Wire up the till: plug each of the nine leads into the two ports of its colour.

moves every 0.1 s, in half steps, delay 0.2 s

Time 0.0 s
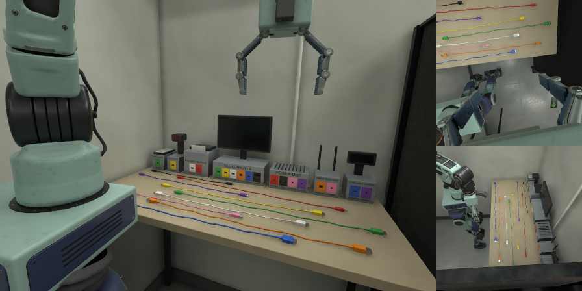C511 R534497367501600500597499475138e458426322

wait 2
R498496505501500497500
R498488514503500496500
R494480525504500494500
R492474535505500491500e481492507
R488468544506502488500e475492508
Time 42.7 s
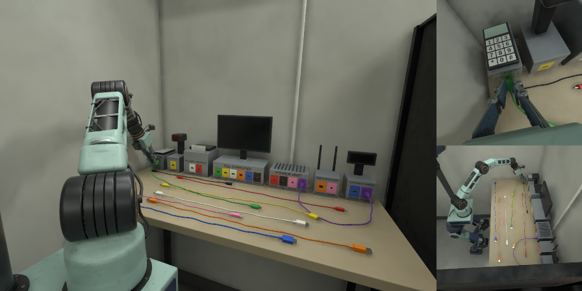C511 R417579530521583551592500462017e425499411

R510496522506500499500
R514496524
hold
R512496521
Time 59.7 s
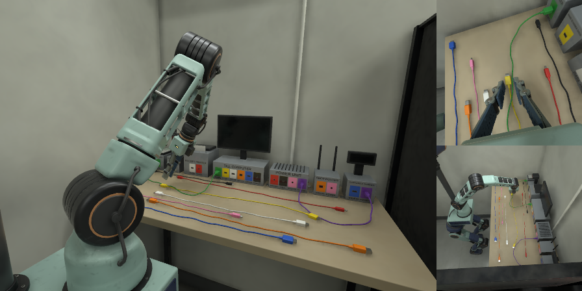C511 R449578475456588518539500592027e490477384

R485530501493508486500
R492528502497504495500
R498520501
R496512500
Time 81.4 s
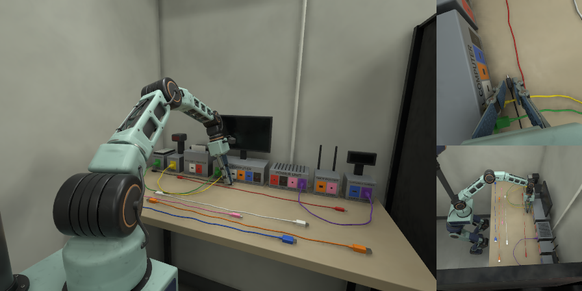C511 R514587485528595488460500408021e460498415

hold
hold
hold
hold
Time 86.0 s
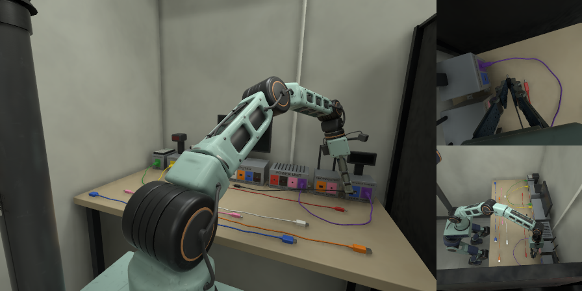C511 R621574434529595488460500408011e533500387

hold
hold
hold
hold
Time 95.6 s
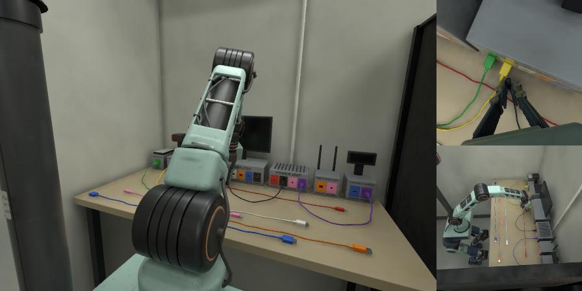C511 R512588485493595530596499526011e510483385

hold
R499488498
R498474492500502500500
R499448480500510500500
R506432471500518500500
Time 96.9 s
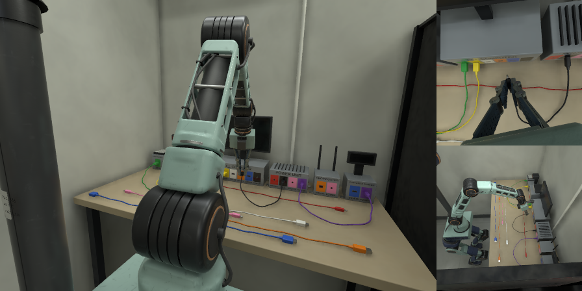C511 R531572471507595530597500477011e506471371

R532534520499510498500
R518516518
R508502512
hold
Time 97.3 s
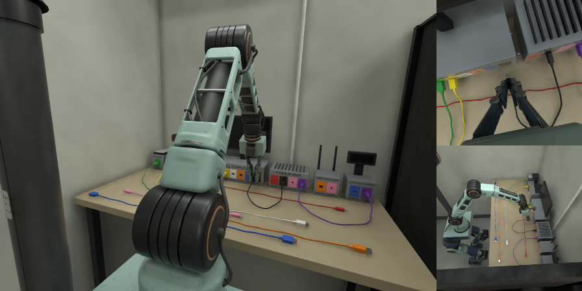C511 R542579471512595528592500462011e508475376

R498500501
hold
hold
hold
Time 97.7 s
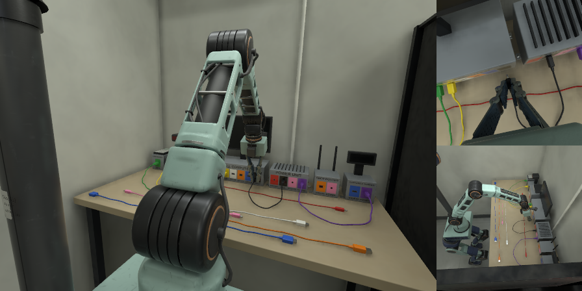C511 R543579472512595528592500461011e508476377

R503500505
R506500513
R507500519
R509500522
R508500521
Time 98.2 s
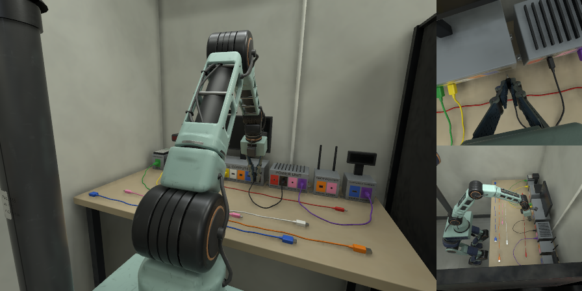C511 R543579474512595528592500461011e509477378

R508500516
R508498516
R510496522504498500500
R512496525508498498500
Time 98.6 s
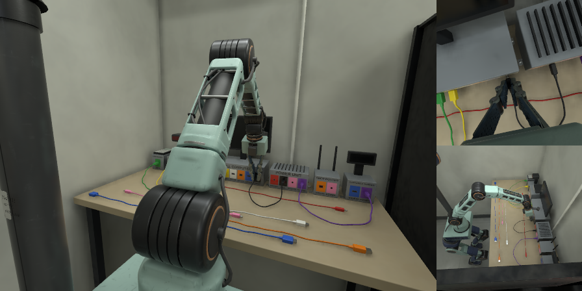C511 R544579477512595527592500461011e510480381

R511496528509500496500
R509496522
hold
hold
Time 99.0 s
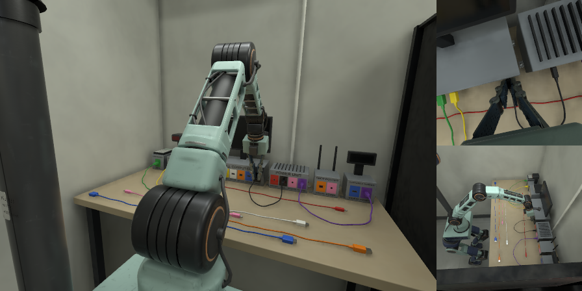C511 R545579479511595528592500462011e511481382

R506496513505500497500
R503498505504500498500
R500498500
R498498496502500499500
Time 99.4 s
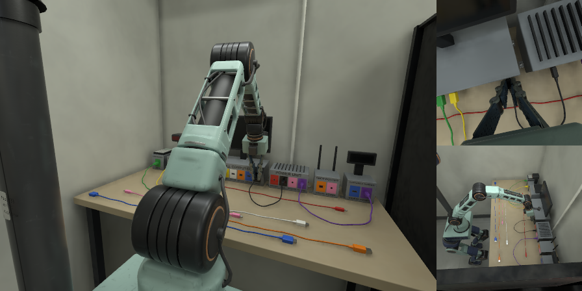C511 R545579479512595528592500462011e510481382

hold
hold
R499498498498500501510
R499498498498500501508
hold
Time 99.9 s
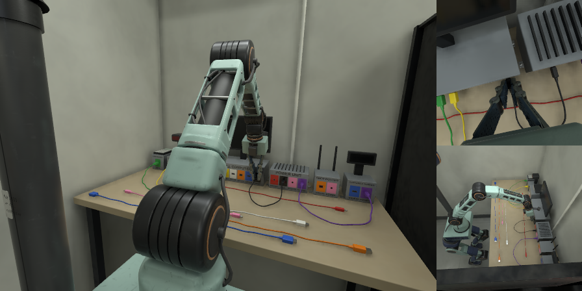C511 R545580479512595529592500462011e510480381

hold
hold
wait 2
R500488496
R498474487
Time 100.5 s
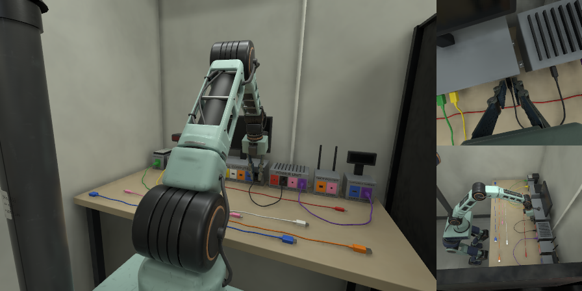C511 R545579478512595528592500462019e510480381

R504456471503508501500
R517450456504518498500
R537462444504530498500
R553484439504538498500
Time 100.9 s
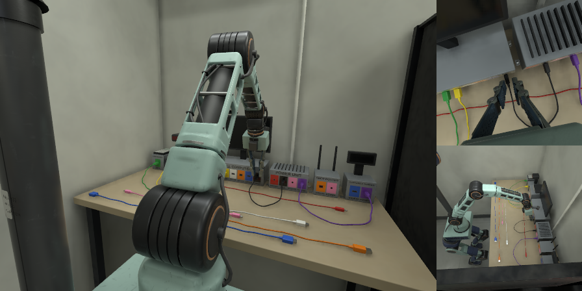C511 R546572474513595529591500458019e509476377

R562496439504546498500
R560496444505548496500
R559498452504548494500
R559500456502550495500
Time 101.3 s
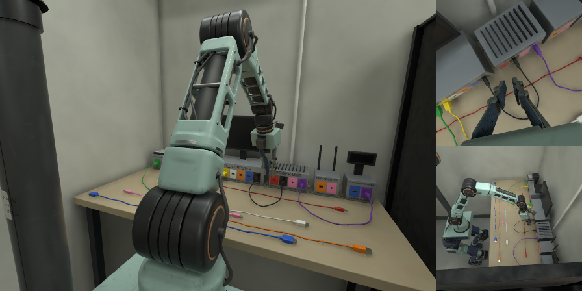C511 R557569461523594526574501433019e506470370

R557500461502550495500
R558500463504550494500
R559500465503550492500
R559502467501550493500
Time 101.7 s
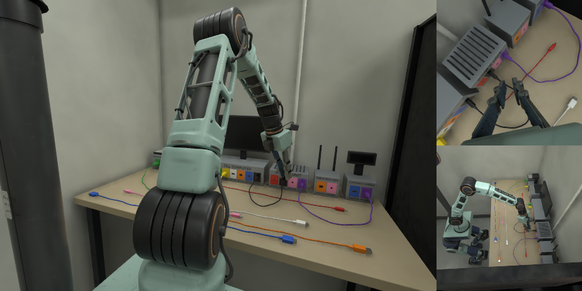C511 R570569452535592518545500411019e503470370

R559502467499550494500
R563502465501550493500
R563504465501548493500
R567508463499548494500
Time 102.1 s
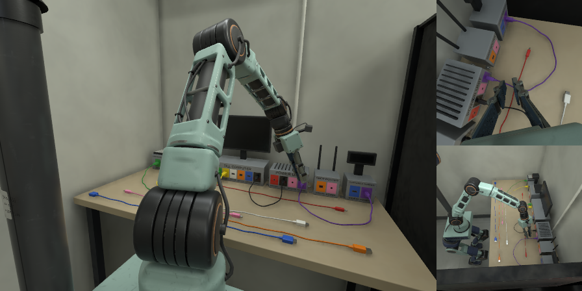C511 R583569444543590504509500400019e502473375

R569516460499546494500
R569522458498544492500
R559524460497536495500
R549524468498528496500
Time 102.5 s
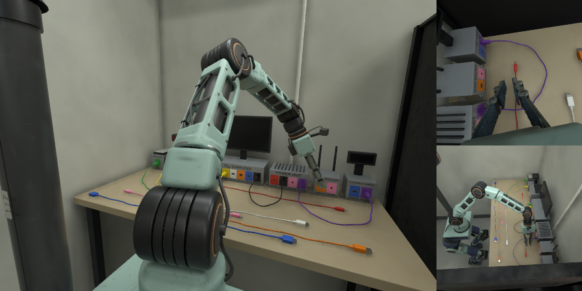C511 R597571436546588488474500404019e506481383

R534518474498518496500
R520514486499510498500
R508506494
hold
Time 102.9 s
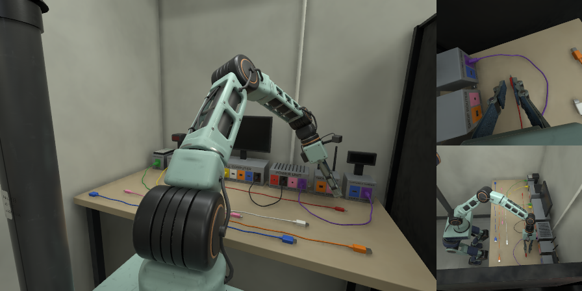C511 R606576429545587478456500410019e512488389

R500500500
hold
hold
hold
R499510498500500500503
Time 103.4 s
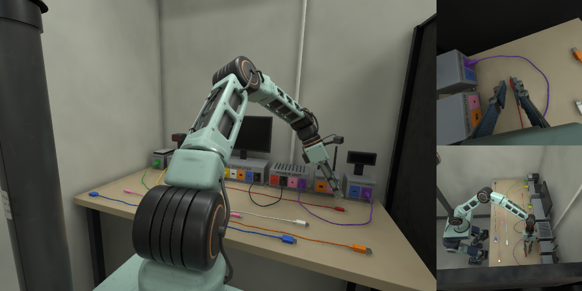C511 R607577429545587477455500411019e513489390

R498520496
R500532496
R500540496
R503538496
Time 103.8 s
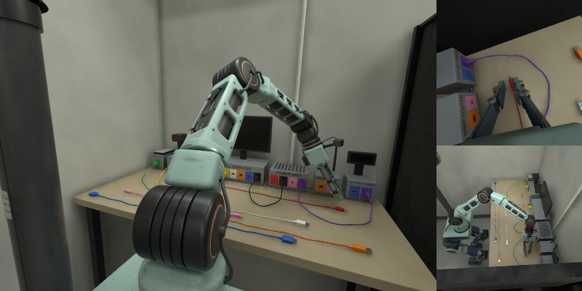C511 R607580429545587477455500411022e513490390

R503530496
R504520498
R502512499
hold
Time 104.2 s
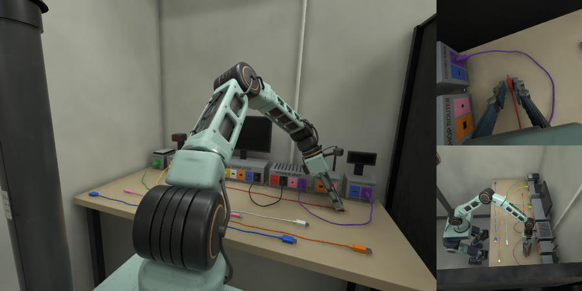C511 R608587428545587477455500411022e514492392

hold
R500500500
hold
R500500500500500500478
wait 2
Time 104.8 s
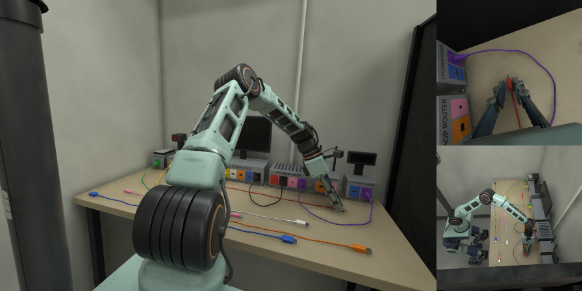C511 R608588428545587477455500411022e514493392

hold
hold
hold
hold
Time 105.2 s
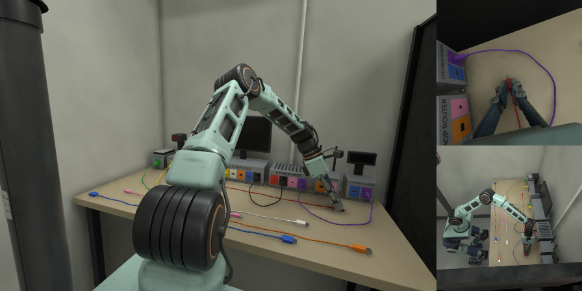C511 R608588428545587477455500411011e514493392

hold
R500488500
R498472501500498500500
R493448503500490500500
R486436507500478500500
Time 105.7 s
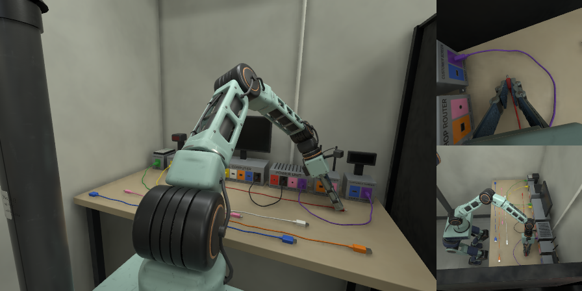C511 R608587428545587477455500411011e514492392

R468442520500466500500
R454460533500458500500
R446476540500454500500
R447486537498452501500
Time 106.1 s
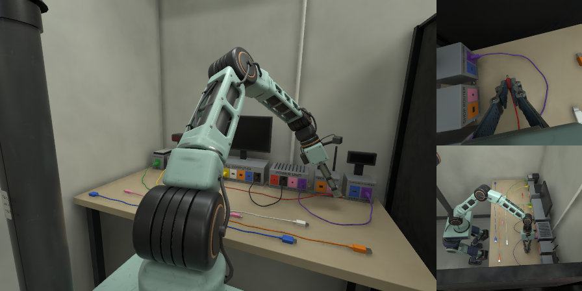C511 R604575430548587485470500405011e509483385

R448492534498450501500
R450494531501450502500
R448494530501450502500
R449496527501450502500
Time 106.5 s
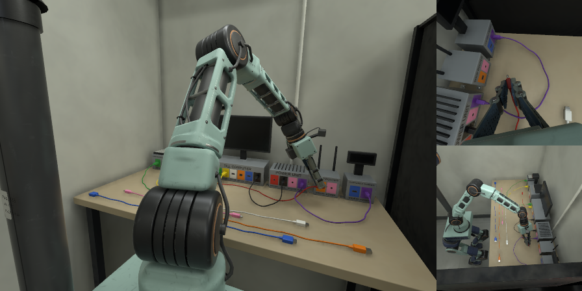C511 R593571438550586502506499400011e503475377

R450500526501450502500
R450500526501450502500
R448500525500450500500
R446500526500450500500
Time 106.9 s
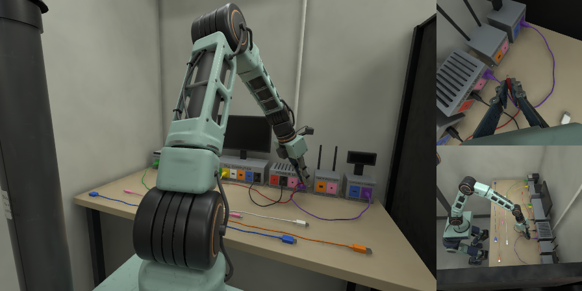C511 R582570444545586521543500410011e503469367

R445502529499450503500
R444504531499452503500
R444514536500452500500
R449524540500456500500
